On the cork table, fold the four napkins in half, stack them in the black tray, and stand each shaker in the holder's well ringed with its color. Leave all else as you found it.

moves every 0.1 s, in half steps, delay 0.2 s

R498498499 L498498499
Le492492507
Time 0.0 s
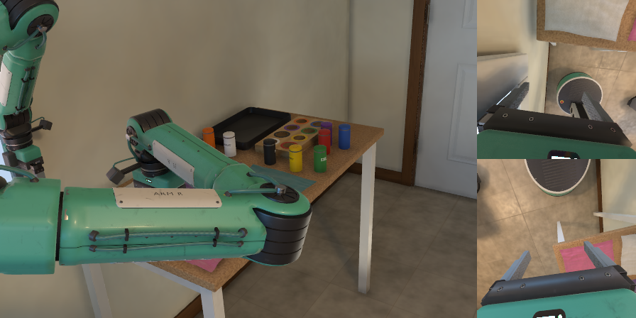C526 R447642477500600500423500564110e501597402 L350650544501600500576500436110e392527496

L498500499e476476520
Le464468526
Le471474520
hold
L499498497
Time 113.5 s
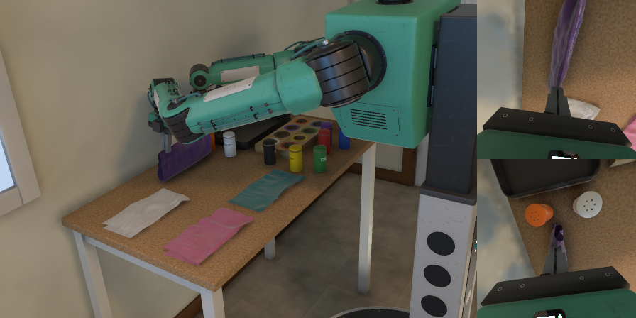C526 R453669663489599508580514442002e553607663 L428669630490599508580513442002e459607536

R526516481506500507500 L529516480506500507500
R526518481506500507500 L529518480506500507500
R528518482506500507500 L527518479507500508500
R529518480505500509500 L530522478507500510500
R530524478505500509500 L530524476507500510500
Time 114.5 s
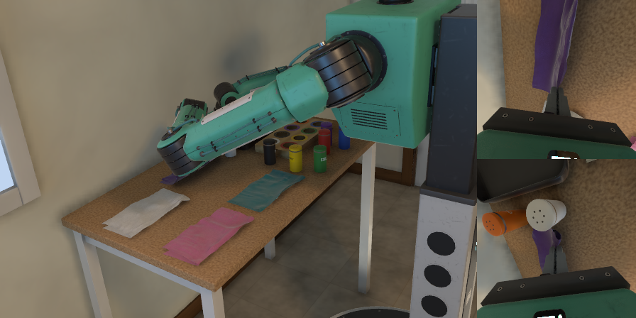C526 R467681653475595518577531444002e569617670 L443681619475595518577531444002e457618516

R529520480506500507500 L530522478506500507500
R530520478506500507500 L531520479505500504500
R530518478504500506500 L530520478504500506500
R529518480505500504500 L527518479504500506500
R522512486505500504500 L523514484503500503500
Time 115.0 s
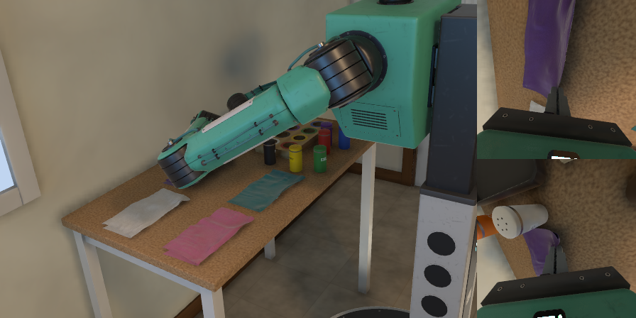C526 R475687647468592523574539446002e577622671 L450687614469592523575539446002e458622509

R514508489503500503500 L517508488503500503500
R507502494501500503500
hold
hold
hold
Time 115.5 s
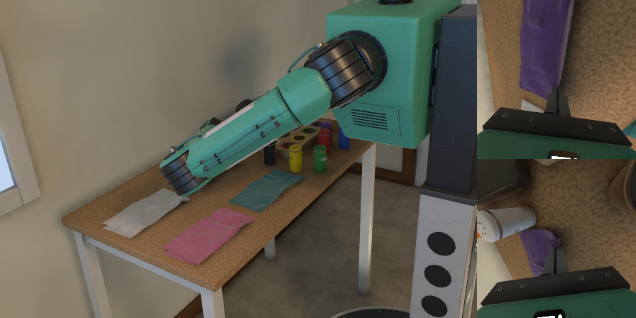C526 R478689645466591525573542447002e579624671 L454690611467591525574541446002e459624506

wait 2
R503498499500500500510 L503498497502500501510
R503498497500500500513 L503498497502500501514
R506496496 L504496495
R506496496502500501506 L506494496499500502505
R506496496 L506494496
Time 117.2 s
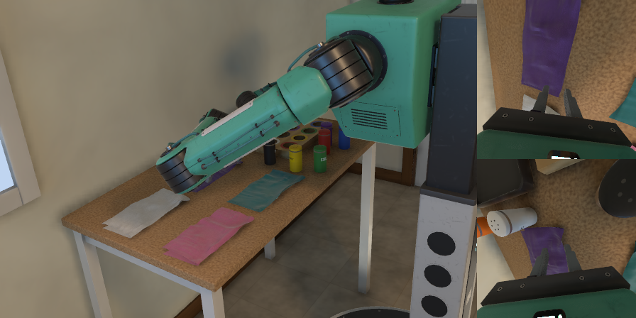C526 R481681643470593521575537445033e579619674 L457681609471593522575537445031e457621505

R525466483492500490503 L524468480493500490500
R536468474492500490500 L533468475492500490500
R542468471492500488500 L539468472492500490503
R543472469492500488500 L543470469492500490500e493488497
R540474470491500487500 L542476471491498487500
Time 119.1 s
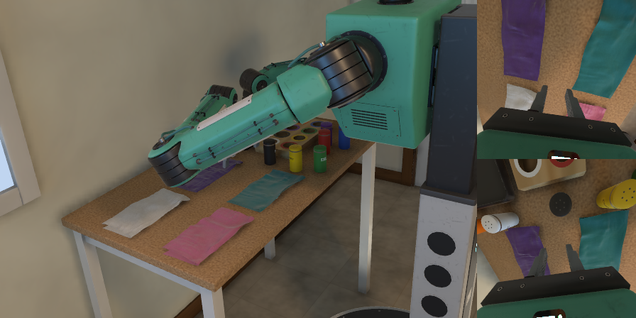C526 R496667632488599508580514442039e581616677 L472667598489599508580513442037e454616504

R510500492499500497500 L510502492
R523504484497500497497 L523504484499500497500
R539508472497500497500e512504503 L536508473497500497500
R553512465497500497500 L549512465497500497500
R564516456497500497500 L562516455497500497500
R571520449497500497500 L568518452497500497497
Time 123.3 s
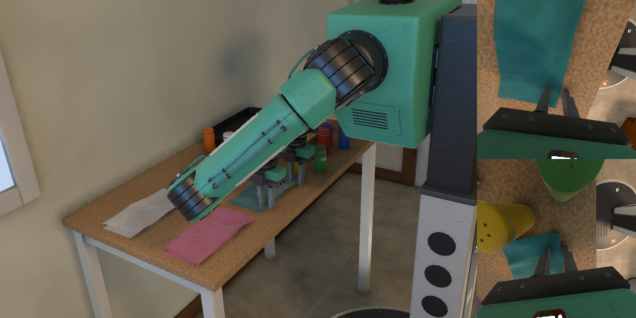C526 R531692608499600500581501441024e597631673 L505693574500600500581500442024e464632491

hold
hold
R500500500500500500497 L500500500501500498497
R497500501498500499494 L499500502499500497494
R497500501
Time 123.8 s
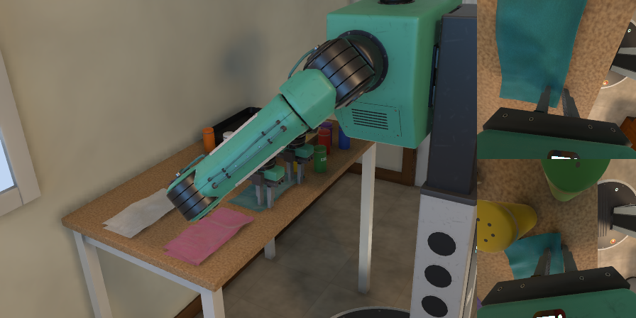C526 R530692608499600500581501441021e597631673 L505693575500600500581500441021e464632491

R497502503500498500497 L497498501499500502497
L497498501
R497502503500500500495 L499500502500500500495
R497500503500500500500 L499500502
R497500503500500500497 L497500503500500500497
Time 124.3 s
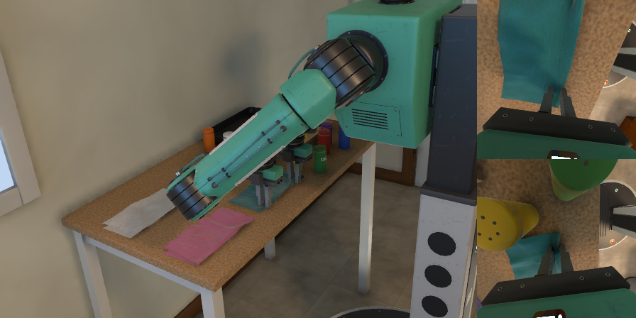C526 R529692609500600500581500442011e596631673 L504693575500600500581500441010e463632492

R496502505 L497500503
R496502505502500501495 L497500503502498501495
R496502505502500501495 L495500502
R496500505 L495500502
R497500503500498500500
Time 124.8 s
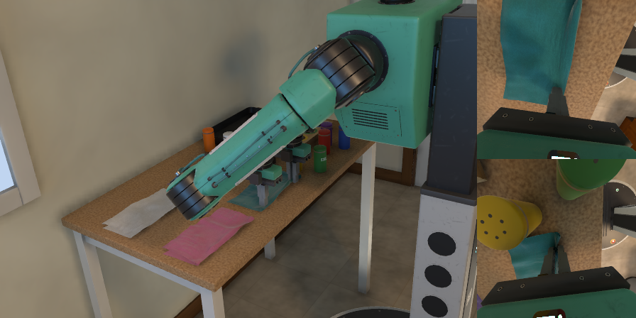C526 R528692609500600500581500442007e596631673 L503693576500600500582500442000e463632492

hold
hold
L500494500
L501488498500502500514
L508488497
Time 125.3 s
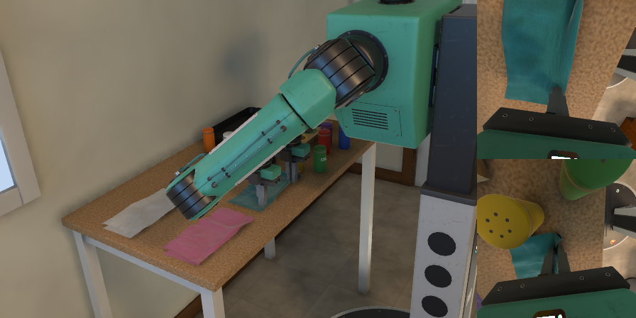C526 R528692610500600500582500443007e595630673 L502692576500600500582500442000e463632492

L515492496500502500519
L519494493
L517496492501500503500
L511500494
L508504497
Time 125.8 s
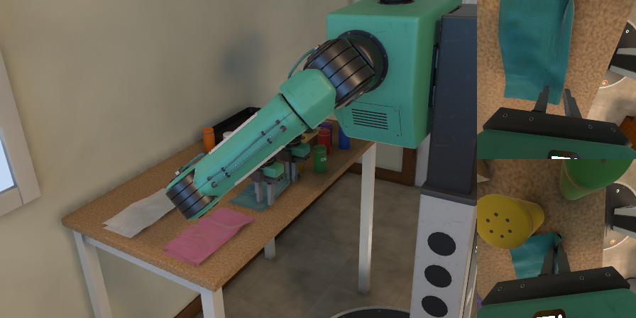C526 R528692610500600500582500443007e595630673 L506690575499600501581501441029e463632492

L503506497
L503508499
L501506498
L500504500
L500502500
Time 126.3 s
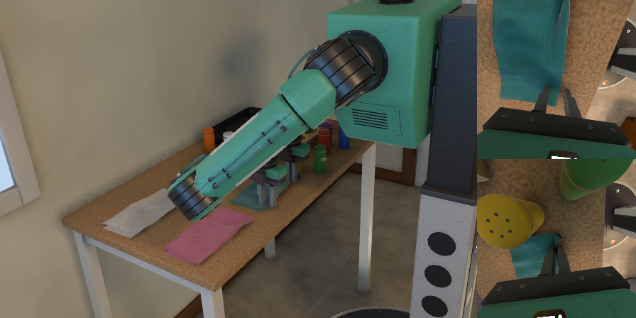C526 R528692610500600500582500443007e595630673 L506692575499600500581501441029e464633492

L499500502500500500503
hold
L497498503
L497500503
L497500501
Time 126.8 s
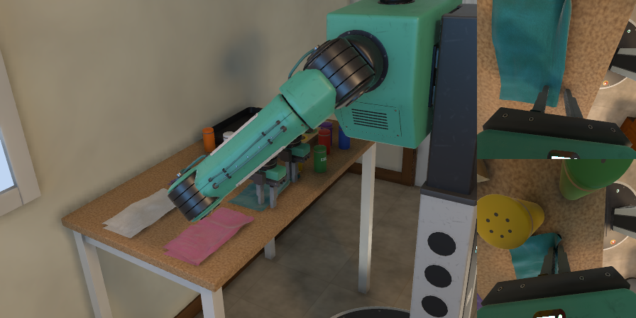C526 R528692610500600500582500443007e595630673 L506692575499600500581501441032e464633492

hold
L500498500502500501503
hold
hold
hold
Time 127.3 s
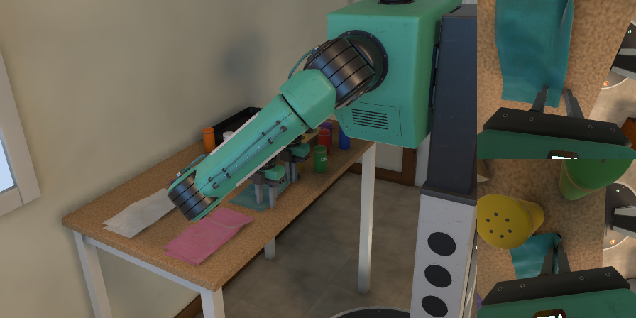C526 R528692610500600500582500443007e595630673 L505692576499600501581501441035e464632492

hold
L502500501500500500496
L504500502500500500493
L503498503
L501498503500500500496
L500498504
L499500502499498502497
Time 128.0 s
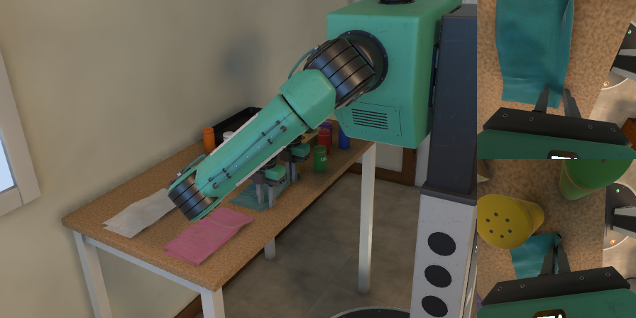C526 R528692610500600500582500443007e595630673 L505693577499600501581501441024e464633493

hold
L500498500500500500497
L499500502
L497500501502500501497
L497498501
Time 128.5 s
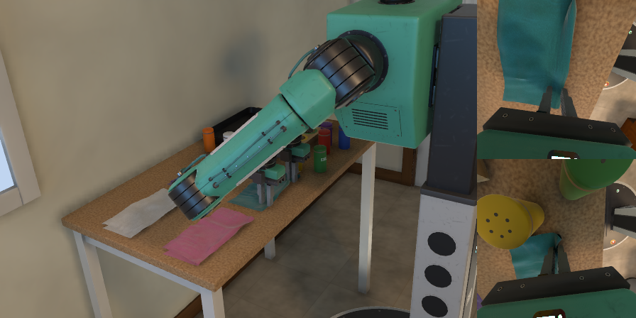C526 R528692610500600500582500443007e595630673 L505693577499600501581501442015e464633493

L497500501502500501495
L497500503
L497500501499498502497
L497500503501498503500
L497500503501500503495
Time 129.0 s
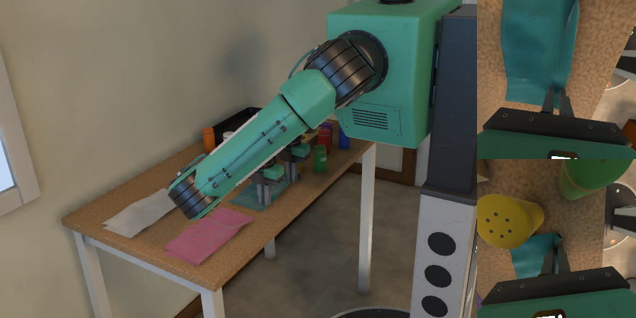C526 R528692610500600500582500443007e595630673 L504693578498600501582502442004e464633493

L497500503
L497500503500500500500
hold
hold
hold
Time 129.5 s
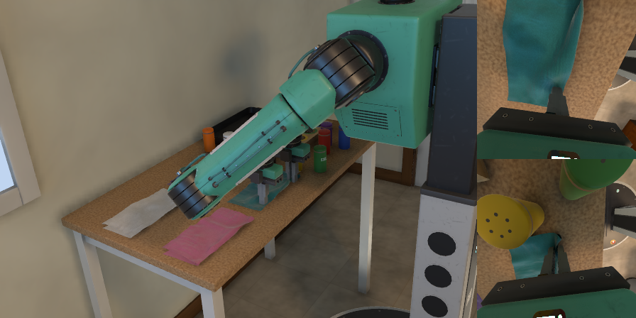C526 R528692610500600500582500443007e595630673 L503692578498600502582503442000e464632494

hold
hold
L500494500500500500510
R500500500500502500500 L501488498500500500508
R500498500 L503482497500502500500
L506478496502502501512
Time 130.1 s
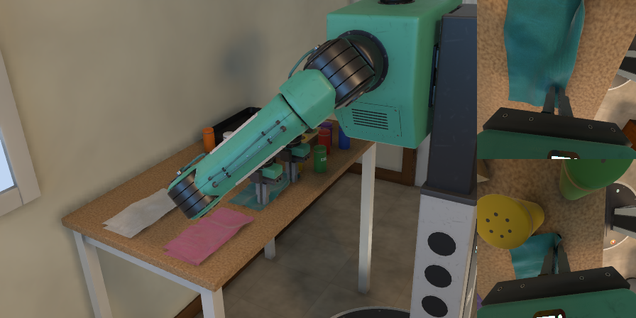C526 R528692610500600500581500442007e595630673 L503691578498600502582503442006e464632494

R501494498 L506476496501502503500
R501490498 L506476496503500503522
R500486500 L509478495503500503500
R499482502 L510478493503500503513
R497480501 L507480494503500503500
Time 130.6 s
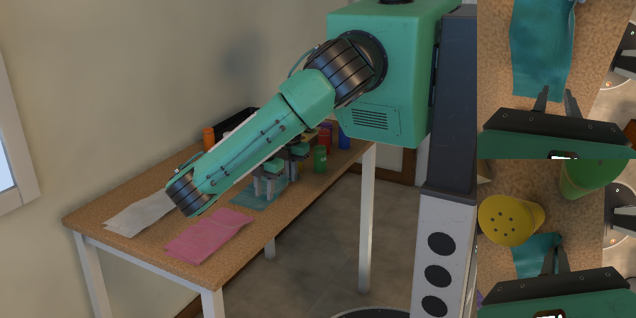C526 R527690610500600500581500442007e595630673 L505685577495600504581506441040e463631494

R495476502 L504484495503500503500
R494472504 L503488497
R491470505 L503492499
R492472503 L500494500
R493474501 L500496500500500500503
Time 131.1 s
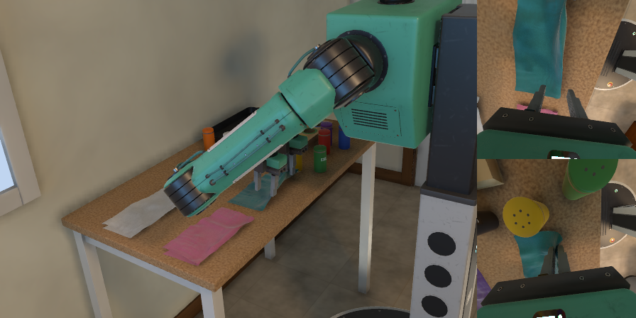C526 R526684611500600500581500442007e593628674 L505682577494600505581508441044e462630493

R495478502 L500496500
R497486503 L500496500
R499492502
R500496500500502500500e494492504
Re497494503
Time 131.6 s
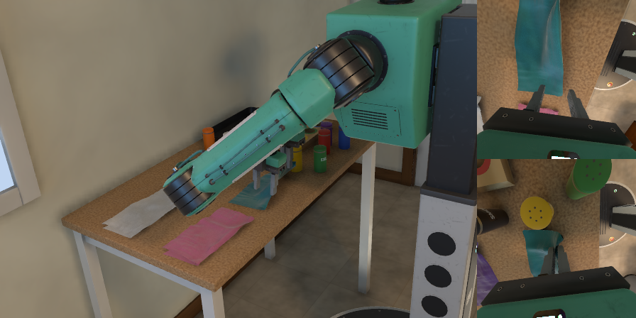C526 R524679612500600500581500442007e592626675 L505682577494600505581508441047e462630494

hold
hold
hold
L503504499501500503497
L504512500
L505520498503500503500
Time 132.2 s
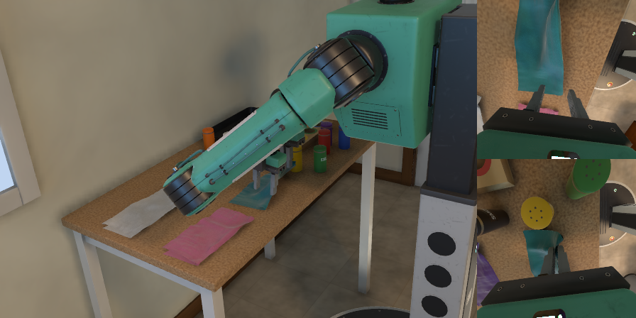C526 R524679612500600500581500441007e592625675 L505682577493600505581509441044e462630494

L507524499503500503500
L508526497503500503500
L507526499503500503497
L505522498
L504514500501500503500
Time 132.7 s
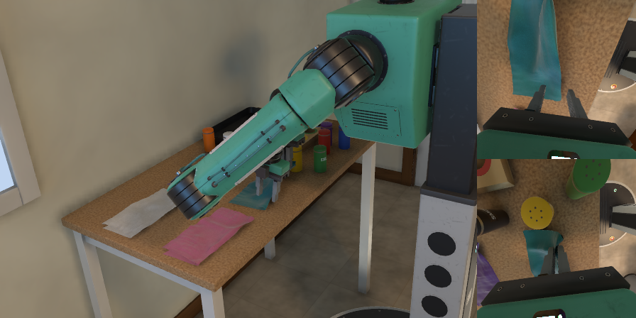C526 R524679612500600500581500441007e592625675 L506689577490599507580512442041e464633493

L503506499
hold
hold
hold
L497500503500500500493
L493502506500500500488
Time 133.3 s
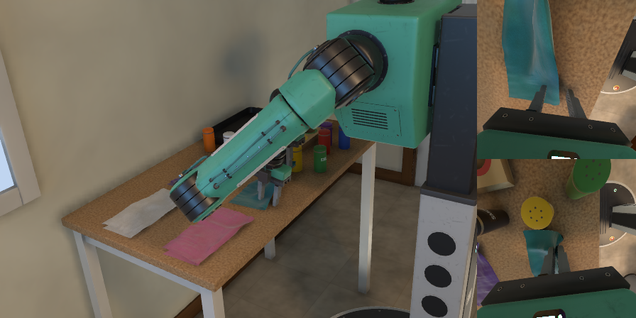C526 R524679612500600500581500441007e592625675 L507691577489599508580513442041e465634493

L493502506
L497502503502500501495
L497500503
L497500501500500500496
L497500503
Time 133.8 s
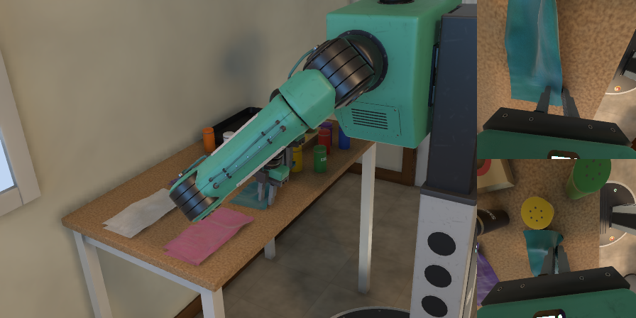C526 R524679612500600500581500441007e592625675 L505692578489599508580514442020e465634493

L497500501500500500496
L497500501
L497500501500500500494
L497498503
L497498503500500500497
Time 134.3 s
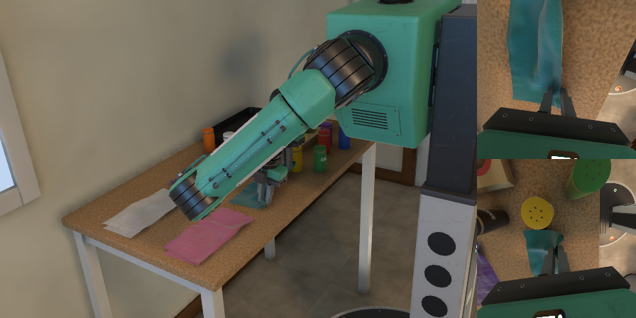C526 R524679612500600500581500441007e592625675 L504692579489599508580514442010e465633493

L497500503
L497500503500500500495
L497500503
L497500503
hold
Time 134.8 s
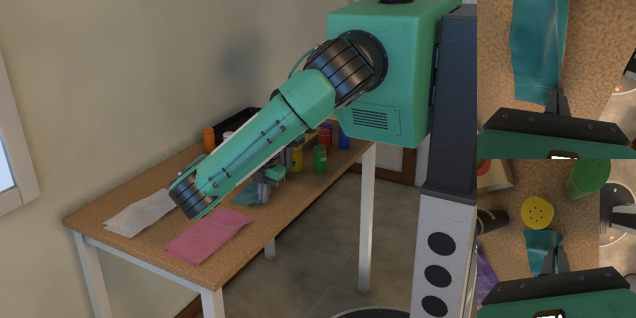C526 R524679612500600500581500441007e592625675 L503692580489599508580513442002e464633494

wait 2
L501496498
R500496500501500503500 L499490497499500497500
R500494500 L499482497
R498494499502500501500 L496476498497500497500
R497492501502500501500 L496470498e486482507
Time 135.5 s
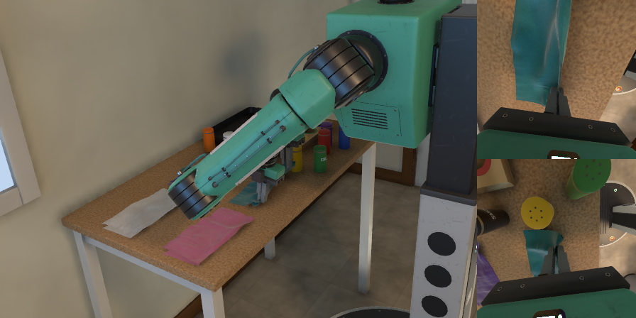C526 R524679612499600500581501441007e592625676 L502691580490599507580512442002e464632494

R497490503501500503500 L495468498497500497500
R497488503501500503500 L495466498
R495486502 L493464501
R492482503503500503500 L489462504498500499500
R489478506 L487460505
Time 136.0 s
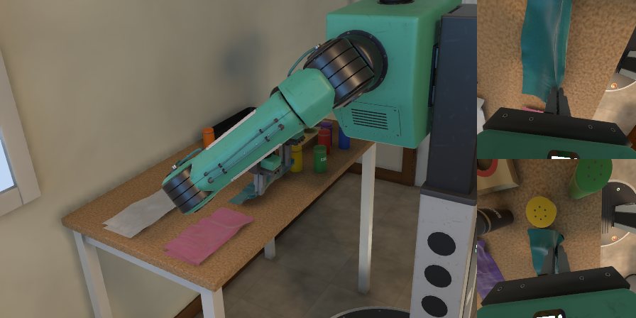C526 R523677613498600501581503441007e591624676 L500683580493600506581509442002e461628495

R484470510503500503500 L482456510
R479464513 L477452512
R476458515503500503500 L473450516
R472456518 L469448519
R470454522501500503500 L467450520
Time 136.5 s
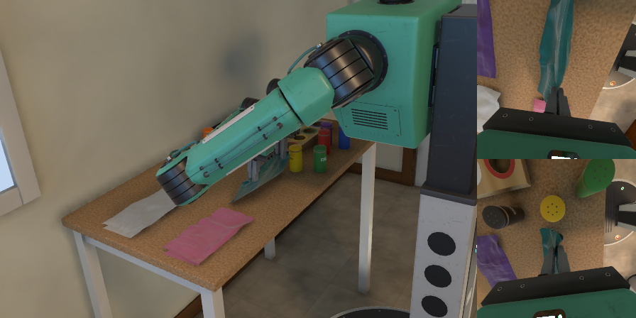C526 R518670615495600503581506441007e588620677 L495671583493600505581508442002e457622497

R468454523501500503500 L466450522
R464454526 L464448527
R461452528502500501500 L460448530
R454448534 L454448534
R448446538 L448446538
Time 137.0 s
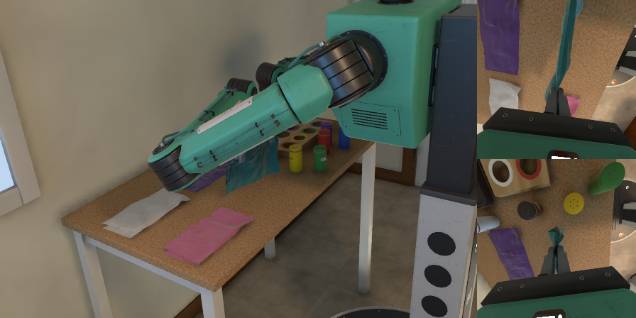C526 R509658622493600505581508442007e582614679 L486658589493600505581508442002e453615502

R444446543 L443446540
R441446544 L439446543
R438448545 L438450545
R438454545 L441456544
R441462544 L442464542
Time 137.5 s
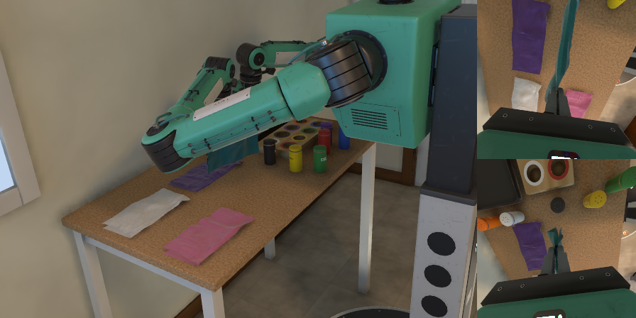C526 R494644633493600505581509442007e574605679 L470644600493600505581508441002e451606510

R444470543 L442472542
R446480542 L443480540
R444484541 L444484541
R441486544e463472485 L441486544
R438488545 L438488545
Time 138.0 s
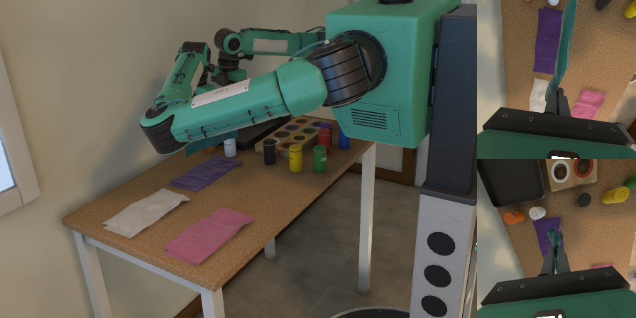C526 R478636645493600505581508442007e565598676 L454637612493600505581508441002e450600519

R440490545 L439490543
R444492543 L444492541
R450490537 L450492537e510474546
R457492531 L457492531
R470494524 L469492521
